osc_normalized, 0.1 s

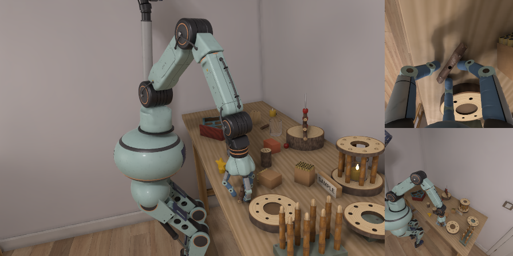R 245 -425 17, 1 0 -100, 94 -34 1, 39, tips 0 -28 147, 24 14 147, -24 14 146. Base. Camera 93 -1233 584, 1 94 -35, 99 -6 -12

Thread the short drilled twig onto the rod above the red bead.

[0.000, 0.000, 0.000, 0.000, 0.000, 0.000, 0.68, 0.000, 0.031, 0.000, 0.000, 0.000, 0.000, 0.000, 0.000, 0.000, 0.000, 0.000, 0.000]
